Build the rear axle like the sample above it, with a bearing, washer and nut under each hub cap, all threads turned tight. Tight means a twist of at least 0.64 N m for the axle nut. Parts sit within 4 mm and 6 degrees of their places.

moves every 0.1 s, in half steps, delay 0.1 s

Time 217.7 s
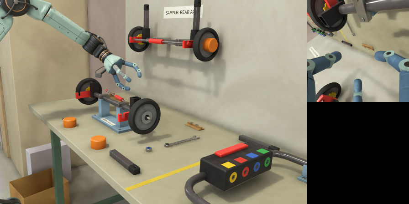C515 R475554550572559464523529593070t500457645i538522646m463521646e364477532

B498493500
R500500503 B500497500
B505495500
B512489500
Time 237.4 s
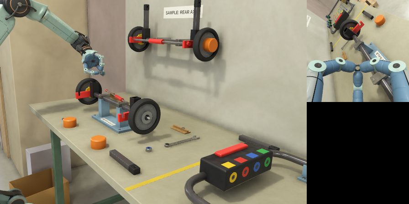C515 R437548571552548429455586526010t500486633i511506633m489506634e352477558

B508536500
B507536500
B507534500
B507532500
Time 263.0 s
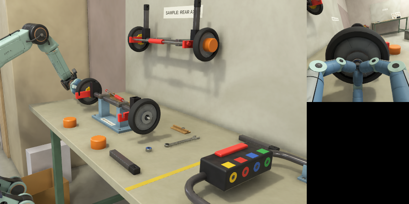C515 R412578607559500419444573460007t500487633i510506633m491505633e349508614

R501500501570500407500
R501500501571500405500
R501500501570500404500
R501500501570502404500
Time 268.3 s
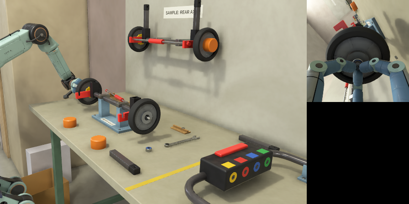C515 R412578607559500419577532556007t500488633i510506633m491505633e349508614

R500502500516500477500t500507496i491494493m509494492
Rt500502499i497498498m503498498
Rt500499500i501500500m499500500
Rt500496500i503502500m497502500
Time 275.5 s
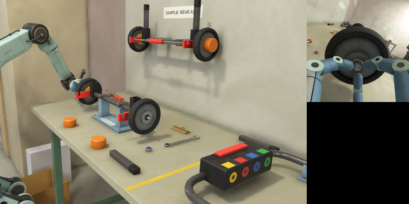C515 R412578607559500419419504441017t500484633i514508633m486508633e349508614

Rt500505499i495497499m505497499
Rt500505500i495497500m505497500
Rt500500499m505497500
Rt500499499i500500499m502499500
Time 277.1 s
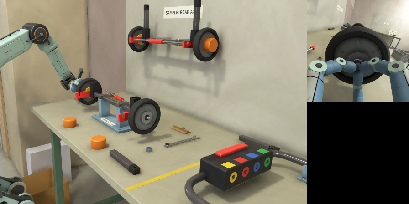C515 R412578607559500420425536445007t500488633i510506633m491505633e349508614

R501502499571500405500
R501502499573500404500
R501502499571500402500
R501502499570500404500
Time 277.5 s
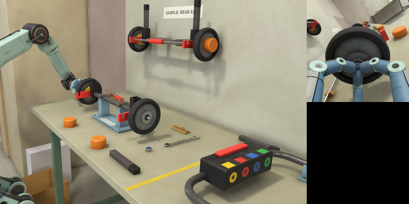C515 R412578607559500419475595482007t500487633i510506633m491505633e349508614

R501502499571500405500
R501500499571500405500
R501502499571500405500
R501502499570500407500t500513492m516490484
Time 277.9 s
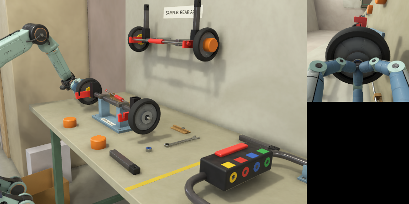C515 R413578607559500419545583533007t500488633i510506633m491505633e349508614

R501502499571500405500
R501502499566500411500t500510494i487492489m513492488
R501502499539500446500t500503498i495497497m505497496
R501502499515500481500t500499500i501500500m499501500
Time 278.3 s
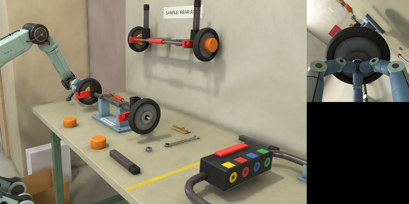C515 R413578607559500419580511559007t500488633i510506633m491505633e349508614

Rt500497500i503502500m497502500
Rt500494500i505503500m495503500
Ri506504500m492505500
Ri504502500m494503500
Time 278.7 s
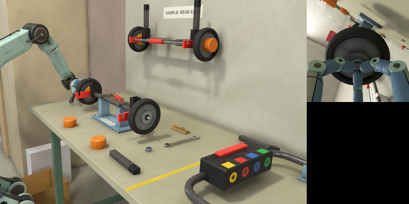C515 R413578607559500419581500559012t500485633i512507633m489506633e349508614

Rm497502499
hold
hold
Ri500500499
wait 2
R500500500471500541500t500500499
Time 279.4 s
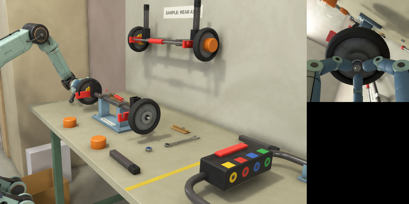C515 R413578607559500419581500559021t500481633i516509633m484510632e349508614

R500502500441500579500
R500502500430500593500
R500502500432500595500
R499502499430500596500
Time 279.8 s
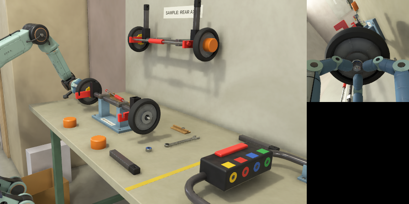C515 R413578607559500419567556549021t500481632i516509632m484510632e349508614

R499502499430500596500
R497500500429500595500
R497500500430498593500
R499500499430498596500
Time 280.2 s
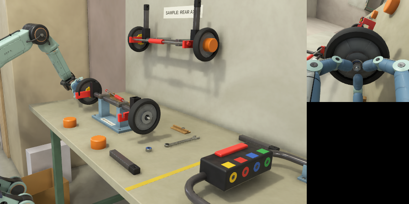C515 R412579607559500419507600505021t500481632i516509632m484510632e349508614

R500500500430500596500
R500500500430500593500
R499498499429500595500
R499498499430500596500
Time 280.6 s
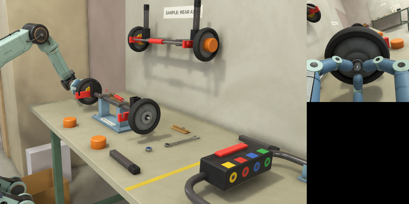C515 R412579607559500419441569457021t500481632i516509632m484510632e349508614

R500498500434500589500t500505500i496498500m504498500
R500500500460500555500
R500500500487500520500i496498500m504497500
Rt500504500i496497500m504497500
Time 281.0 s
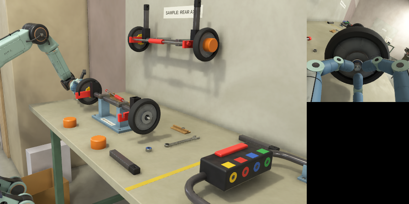C515 R412578607559500419419500441014t500485632i513508632m487508632e349508614

Rt500504500i496497500m504497500
Rt500499500i496497500m504498500
Ri498499500m504498500
Ri500500499m504498500
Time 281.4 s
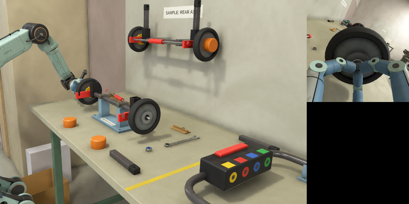C515 R412578607559501419419500441008t500487633i510506633m490505633e349508614

Rt500502499i497499498m502499498
Rt500506497i493497495m505497495
Rt500508496i489494492m509495492
Rt500506497i491495494m507496494
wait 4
R500500500504500493500
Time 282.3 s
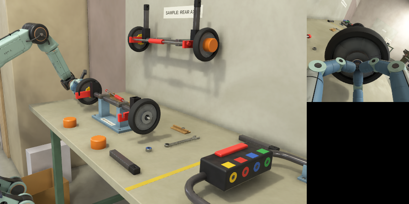C515 R412578607559501419419500441007t500487632i510506633m491505633e349508614

R500500500528500461500
R500502500555500426500
R500502500568500408500t500506496i491494493m508495494
R500502500570500404500t500507495i490494492m509495493
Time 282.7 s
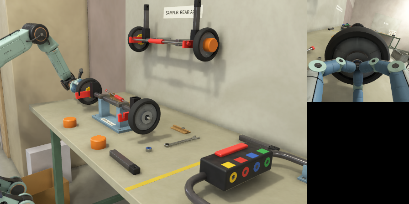C515 R412578607559500419425536445007t500487632i510506633m491505633e349508614

R501502501570500404500t500508495i489493491m510494492
R501500501570500407500i488493491
R500500500570500407500
R500500500570502407500
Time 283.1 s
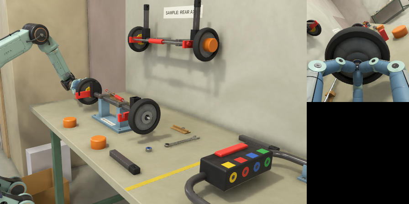C515 R412579607559500420485598489007t500487633i510506633m491505633e349508614

R500500500570502407500
R501500499568500405500
R501500499568500405500
R500500500570500407500
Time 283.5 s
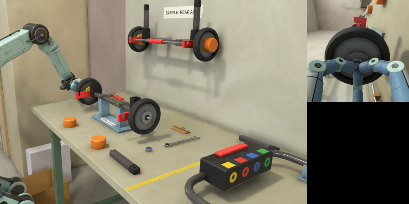C515 R413578607559500419545583533007t500487633i509505633m491505633e349508614

R500498500573500404500
R499500499564500412500t500507496i491495493m508496494
R499500499540500445500t500502499i497498498m503498498
Rt500499500i501500500m499500500
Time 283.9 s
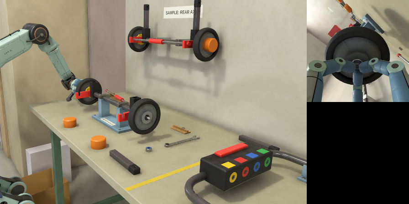C515 R413578607559500419580511559007t500487633i509506633m491505633e349508614

R501500499503500497500t500496500i503501500m497501500
Rt500494500i505503500m495502500
R500500500i507504500m493504500
Rt500498500m495503500
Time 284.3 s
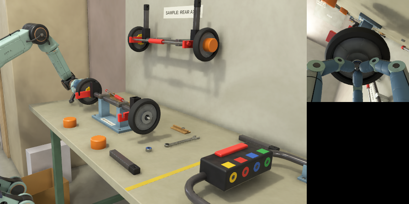C515 R413578607559500419581500559012t500484633i511507633m489506633e349508614

hold
Ri501500500
hold
hold
R500500500471500541500
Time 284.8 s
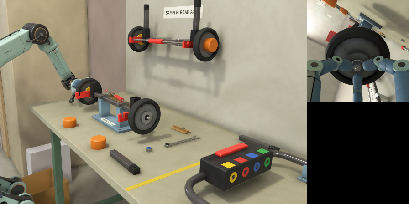C515 R413578607559500419581500559021t500481633i516509633m484509633e349508614

R500502500441500582500
R500502500430500593500
R500502500429500595500
R499502499430500596500
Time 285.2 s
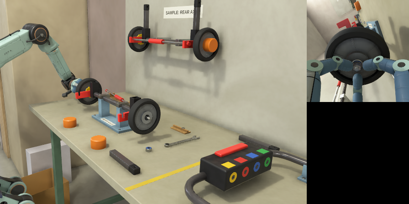C515 R413578607559500419562565545021t500482633i516509633m484509633e349508614

R499502499430500596500
R499500499429500595500
R499500499429500595500
R499500499430500596500
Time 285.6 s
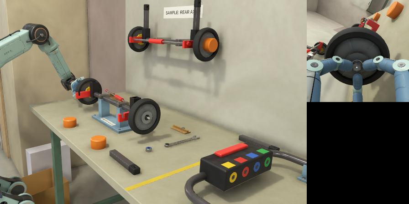C515 R412579607559500419497600498021t500482633i516509633m484509633e349508614

R499500499432500595500
R499500499433498593500
R500498500432498595500
R500498500429500595500
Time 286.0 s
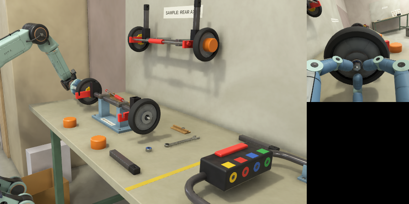C515 R412579606559501419436560453021t500482633i516509633m484509633e349508614

R500498500433500590500t500505500i495497500m505498500
R500500500460500555500
R500500500485500519500t500505500i495497500m505497500
R500500500496500504500t500505500i495497499m505497499
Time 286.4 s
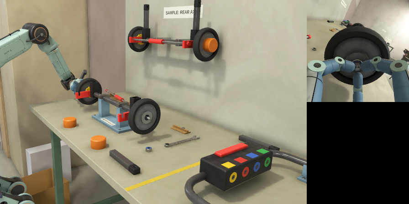C515 R412578606559500419419499441013t500486633i513507633m487508633e349508614

Rt500504500i495497499m505497499
Rt500499500i495497500m505497500
R499500499505500494500i499500499m504498500
R500500497529500459500t500504497i495498496m504498497
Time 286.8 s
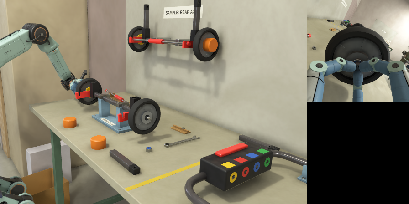C515 R412578607559500419419499441007t500487634i510505634m491505634e349508614

R501502499556500424500t500509494i490495491m509495491
R503502500567500410500t500513492i485492488m514493487
R501502499570500404500t500514491i484490486m516491486
R501502499570500404500
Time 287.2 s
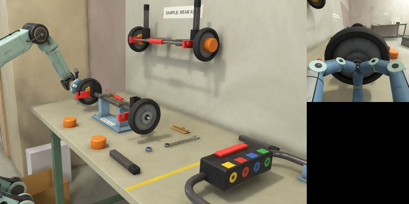C515 R412579607559500419437563454007t500487633i509506633m491505633e349508614

R501500499571500405500
R501500499571500405500m516491485
R501500499570502407500
R501500499571502405500
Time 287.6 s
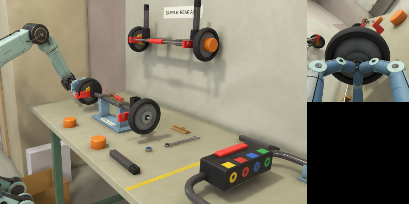C515 R413579607559500419501600500007t500487633i509506633m491505633e349508614

R501500499570500404500
R501500499568500405500
R501500499571500405500
R501500499571500405500
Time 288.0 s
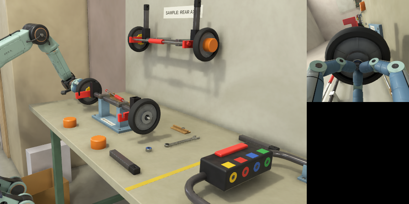C515 R413578607559500419569552550007t500487633i510506633m491505633e349508614

R500500497566500411500
R500500497540500445500
R501502499518500478500t500510493i488491490m512493489
R501502499504500496500t500503498i496497497m505497497
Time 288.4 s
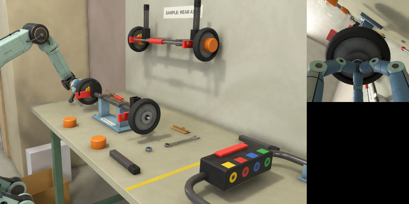C515 R413578607559500419581500559007t500487633i509506633m491505633e349508614

Rt500499500i501500500m499500500
Rt500496500i503502500m497502500
Rt500494500i505503500m495503500
Ri507504500m492505500
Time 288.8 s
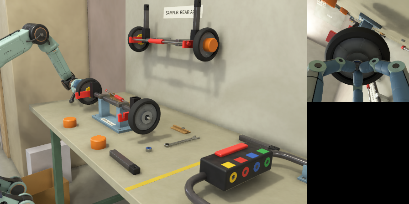C515 R413578607559500419581500559010t500485633i511507633m490506633e349508614

Ri505502500
Rt500499499m497502499
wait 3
Ri500500499
hold
hold
R500500500472500539500
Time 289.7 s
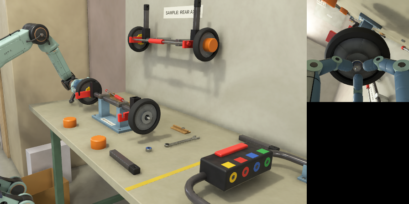C515 R413578607559500419581500559022t500481632i516509633m484510632e349508614

R500502500442500580500
R500502500429500595500
R499502499430500593500
R499502499430500596500
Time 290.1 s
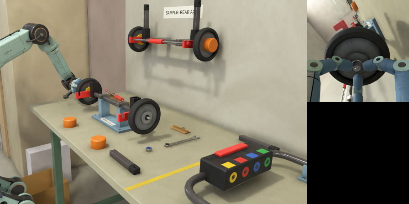C515 R413578607559500419567555549022t500481632i516509632m484510632e349508614

R497500500430500596500
R499500501429500598500
R500500500430498593500
R499500499430498593500
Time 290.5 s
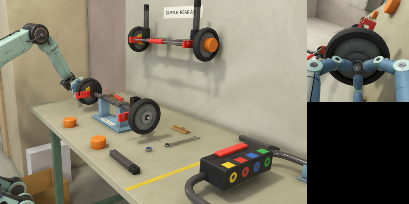C515 R413579607559500419506600505022t500481632i516509632m484510632e349508614

R499500499432500595500
R499500499430500596500
R499500499429500595500
R500498500430500593500
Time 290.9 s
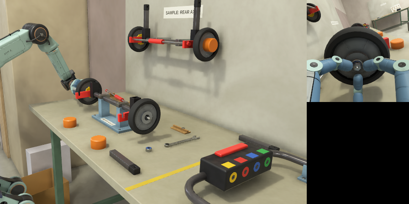C515 R412579606559501419441568457022t500481632i516509632m484510632e349508614

R500498500434500589500t500505500i496498500m504497500
R500498500458500557500
R500500500484500523500i496498500m504497500
Rt500504500i496498500m504497500
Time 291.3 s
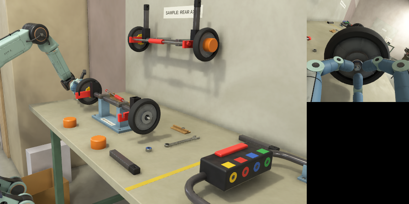C515 R412578606559500419419501441016t500484632i514508632m486508633e349508614

Rt500504500i496498500m504498500
Rt500504500i496498500m504498500
R500500500504500493500t500499500i496497500m505498500
R499500499529500459500i500499500m504498500
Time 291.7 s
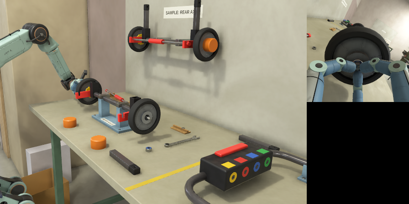C515 R412578607559500419419499441008t500487633i510506633m491505633e349508614

R500502500556500424500t500502498i498499498m502499498
R503502500567500410500t500507496i494497495m505497495
R503500500570500404500t500510494i490495492m509494491
R500500500571500402500t500510494i489493491m510493491
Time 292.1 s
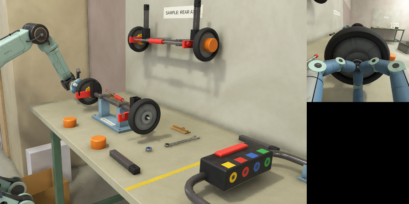C515 R412579606559500419432554450007t500487633i510506633m492505633e349508614

R500500500570500407500
R500500500570500407500
R500500500570502404500
R500500500570502407500
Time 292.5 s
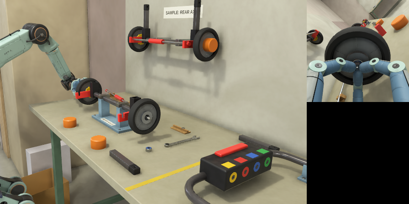C515 R413579607559500419492600495007t500487633i510506633m491505633e349508614

R500500500570500407500
R500500500568500405500
R500500500567500410500
R501500499547500437500i487496491m510489490
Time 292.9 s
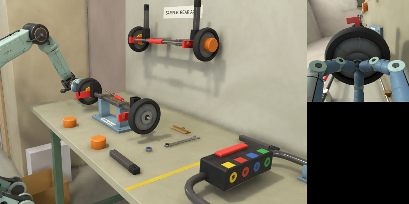C515 R413578607559500419558570542009t500486634i512504633m492508633e349508614

R501500499527500465500t500508495i490497494m508492493
R501500499511500485500t500503498i496500498m502496498
Rt500499500i501501500m498499500
Rt500496500i504502500m496500500
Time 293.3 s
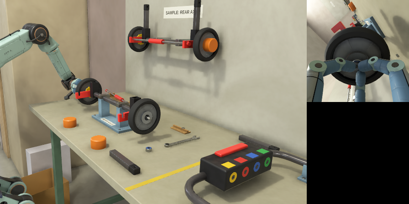C515 R413578607559500419575536555009t500486634i511503633m493510633e349508614

R500500500500500500500t500494500i506503500m494502500
Rt500494500i505504500m492502500
Rt500498499i503504500m494500500
Ri501503500
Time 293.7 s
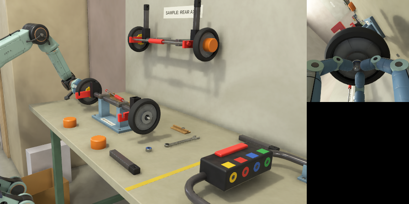C515 R413578607559500419575536555019t500481634i516506633m488511633e349508614

Ri500502500
Rm499499500
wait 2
R499502499472500539500
R499502499442500580500
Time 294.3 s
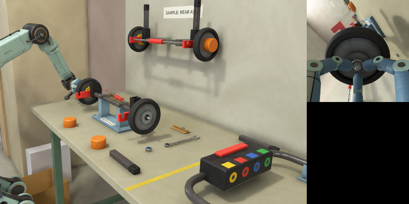C515 R413578607559500419575536555022t500481633i516509633m484509633e349508614

R500500500430500593500
R500500500429500595500
R499502499430500596500
R499502499432500595500
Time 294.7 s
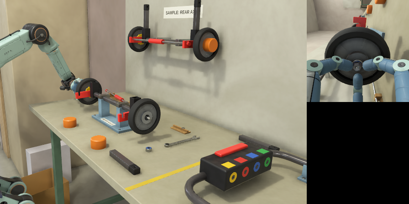C515 R413578607559500419530593522022t500481633i516509633m484509633e349508614

R499500499429500595500
R499500499429498595500
R499500499430500596500
R500498500432500595500
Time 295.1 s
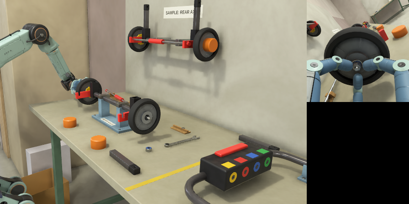C515 R412579606559500419460587471022t500481633i516509633m484509633e349508614

R500498500432500595500
R499498499433500590500
R500498500444498576500
R500500500457498558500t500505500i495498500m505497500
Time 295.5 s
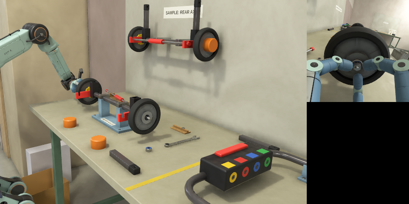C515 R412578606559500419419508441022t500481633i516509633m484509633e349508614

R500500500476500532500
Rt500505500i495497500
R500500500499500501500t500504500i495497500m505497500
Rt500504500i495497500m505497500
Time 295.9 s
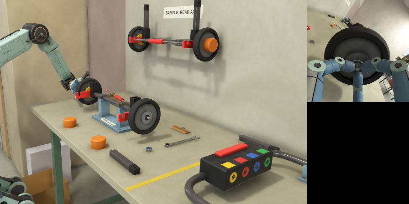C515 R412578606559500419421483442012t500486633i512507633m488507633e349508614

Rt500499500i495497500m505497500
Rt500499499i499499499m505497499
Rt500504497i495497496m504498496
Rt500509495i490494491m510495491
